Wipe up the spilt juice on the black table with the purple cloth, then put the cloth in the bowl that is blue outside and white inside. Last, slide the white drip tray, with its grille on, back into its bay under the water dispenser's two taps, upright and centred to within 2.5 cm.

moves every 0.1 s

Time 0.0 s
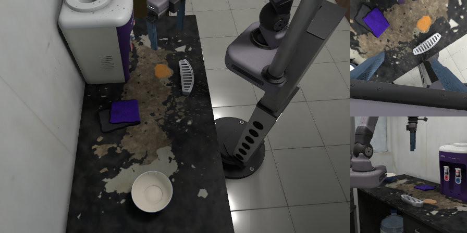C560 R492662428499600500565500576128e567585444

R500500500500500500496
R496506498500498500500
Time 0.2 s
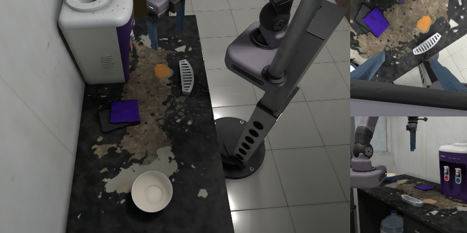C560 R492663427499600500565500576124e567585444

R489515494500494501494
R480526489500490502500
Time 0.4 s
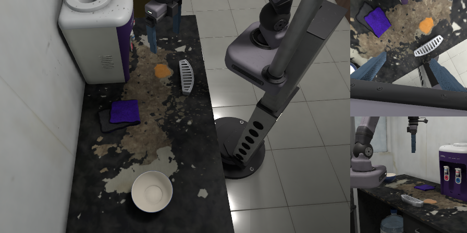C560 R489667426499600500560501580118e565586443

R474534486500488503493
R471538484500486503500
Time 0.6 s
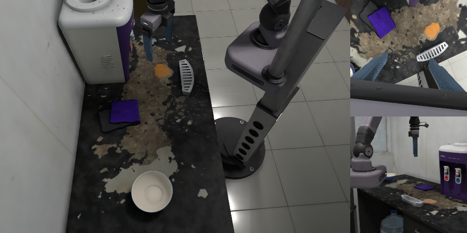C560 R483675423497600500552502585111e560588441

R470539483500485504493
R470540483500485504500
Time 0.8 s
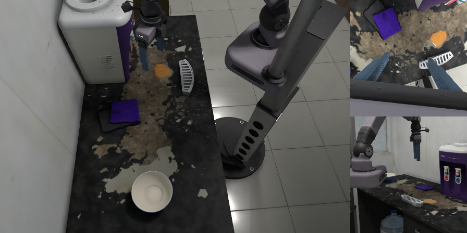C560 R477684419494600500542503591104e554592439

R470540483500485504493
R469540483500485504500
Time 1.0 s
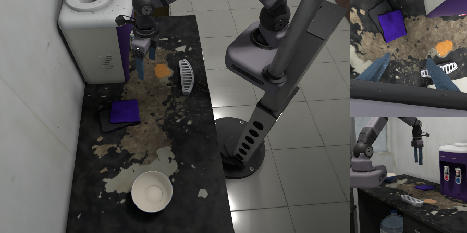C560 R470693415492600499531503595097e547596436

R469540483500485504493
R470539483500485504500
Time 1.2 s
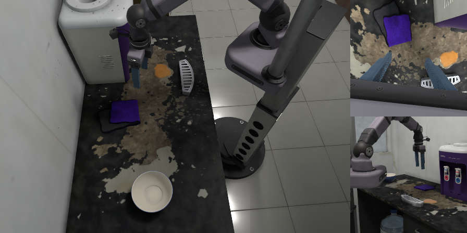C560 R464701411490600498520503598090e541603434

R470539483500485504493
R470539483500485505500
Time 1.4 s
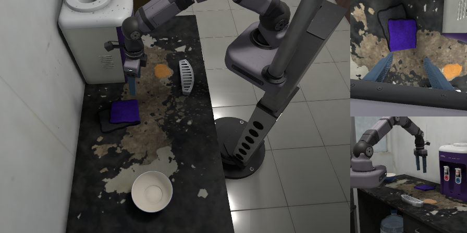C560 R457710408488599498508503600083e535610431

R470539483500485505497
R474534485500487504500
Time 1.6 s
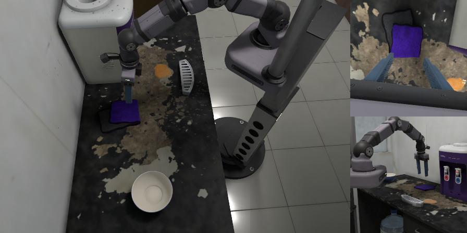C560 R451719404486599496497503600080e530618429

R479526489499490503500
R487515493499494502500
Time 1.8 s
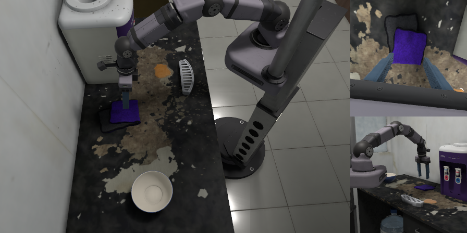C560 R447724402485599495490504599080e527625428

R495505498
hold
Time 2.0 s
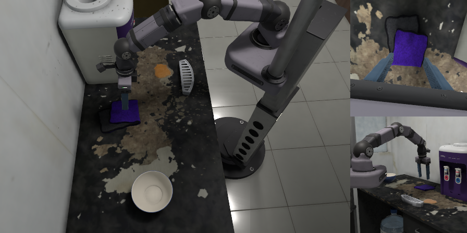C560 R447724402484599495489504599080e526627427

R500499500
hold
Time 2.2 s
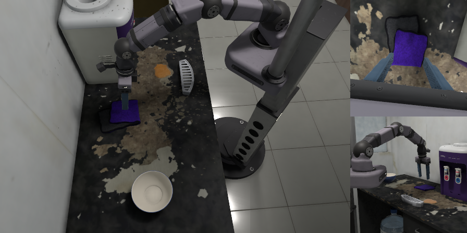C560 R447724402484599495490504599080e526627427

R499507499501500500500
R497518498501499500500
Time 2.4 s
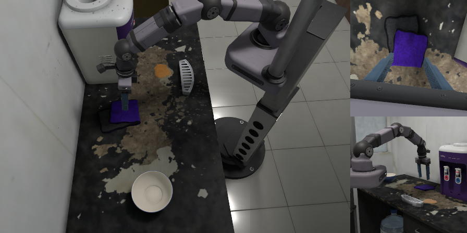C560 R446726401484599495489503599080e526628427

R495530496502499500500
R493539495502499500500
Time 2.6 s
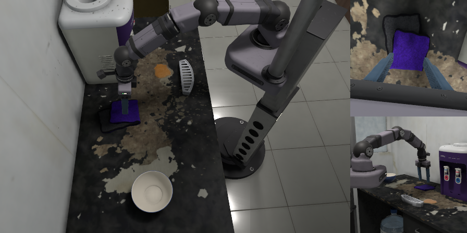C560 R445734401484599497489502599080e524633426

R494536496502499501500
R497527498501499501500
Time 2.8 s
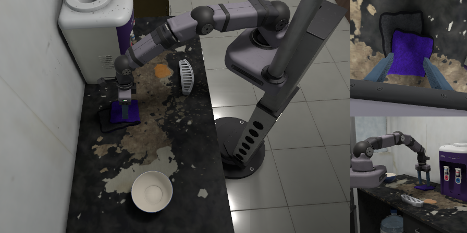C560 R444741400484599498488500599080e522641425

R498519499
R499516500
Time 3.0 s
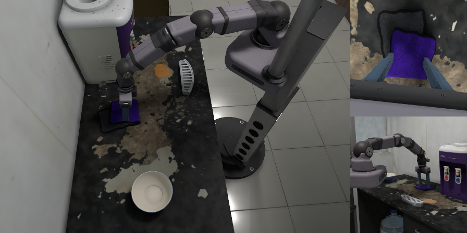C560 R444745400484599498487500599080e522645424

R499511500
hold
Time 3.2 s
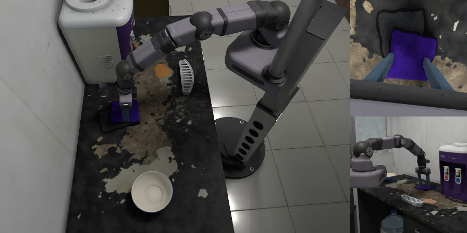C560 R444746400484599498488500599080e522646424

hold
R500504500
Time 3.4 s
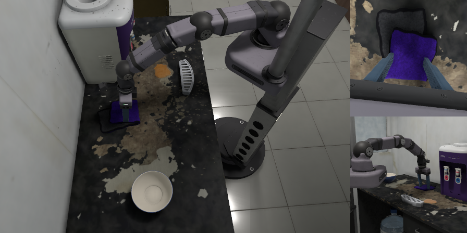C560 R444746400484599498488500599080e522646424

R500503500500500500484
hold
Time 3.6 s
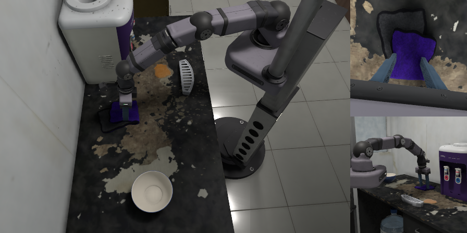C560 R443746400483599498488500599064e522646424

hold
hold
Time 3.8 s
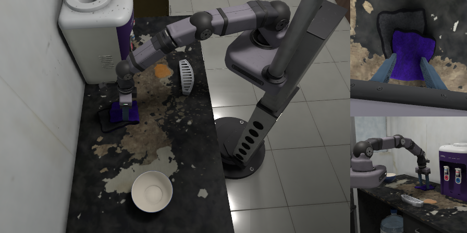C560 R443746400483599498487500599064e522646424

hold
hold
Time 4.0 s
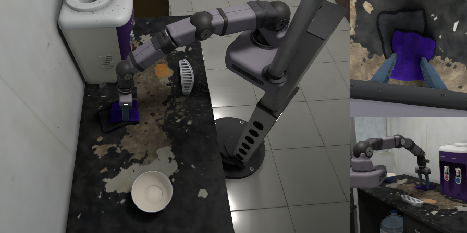C560 R443746400483599498487500599064e522646424

hold
hold
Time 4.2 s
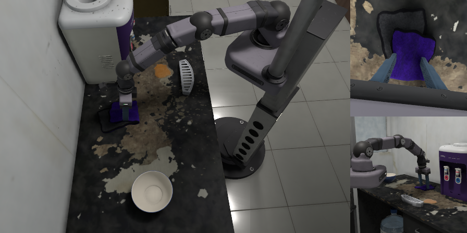C560 R443746400483599498487500599064e522646424

hold
hold
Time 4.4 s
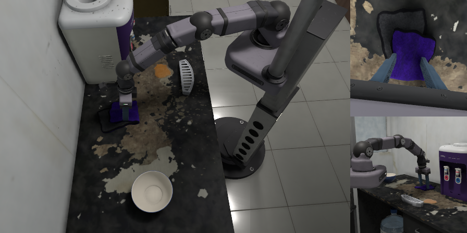C560 R443746400483599498487500599064e522646424

hold
hold
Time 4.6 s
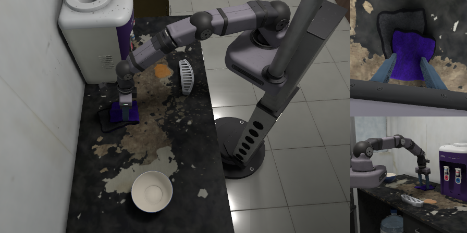C560 R443746400483599498487500599064e522646424

hold
hold
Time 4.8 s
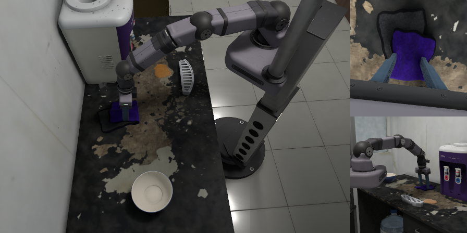C560 R443746400483599498487500599064e522646424

hold
hold
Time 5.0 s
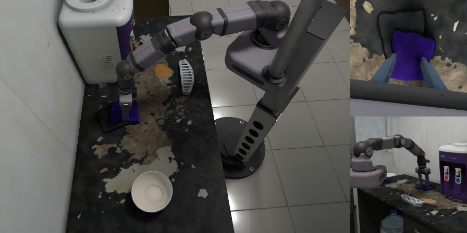C560 R443746400483599498487500599064e522646424

hold
hold
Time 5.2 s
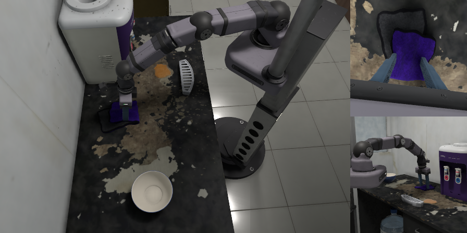C560 R443746400483599498487500599064e522646424

hold
hold
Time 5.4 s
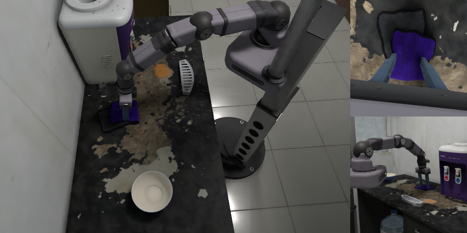C560 R443746400483599498487500599064e522646424

hold
hold
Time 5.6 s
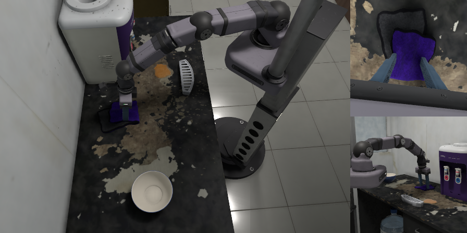C560 R443746400483599498487500599064e522646424

hold
hold
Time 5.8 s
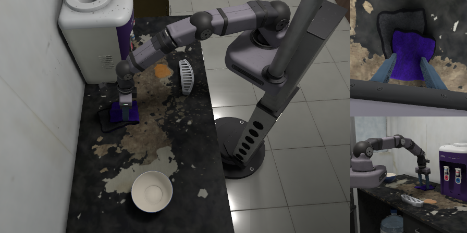C560 R443746400483599498487500599064e522646424

hold
hold
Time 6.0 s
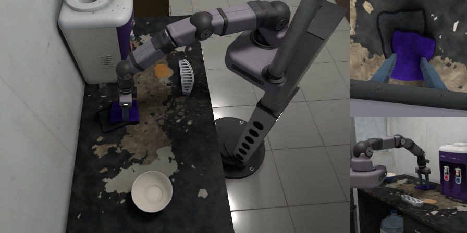C560 R443746400483599498487500599064e522646424

hold
hold
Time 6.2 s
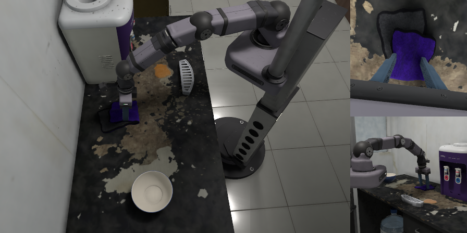C560 R443746400483599498487500599064e522646424

hold
hold
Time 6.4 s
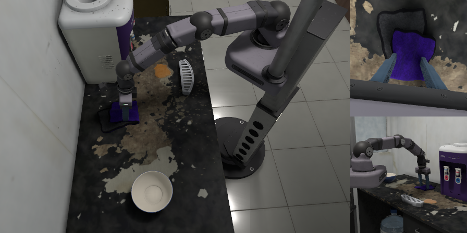C560 R443746400483599498487500599064e522646424

hold
hold
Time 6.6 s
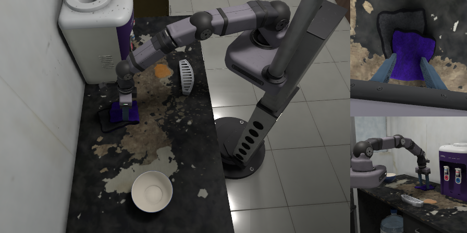C560 R443746400483599498487500599064e522646424

hold
hold
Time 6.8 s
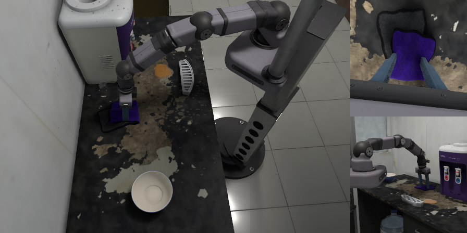C560 R443746400483599498487500599064e522646424

hold
hold
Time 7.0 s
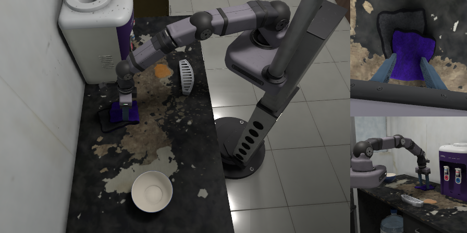C560 R443746400483599498487500599064e522646424

hold
hold
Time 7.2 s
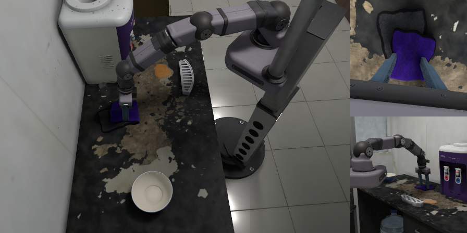C560 R443746400483599498487500599064e522646424

hold
hold
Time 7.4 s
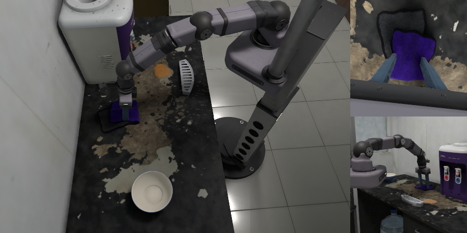C560 R443746400483599498487500599064e522646424

hold
hold
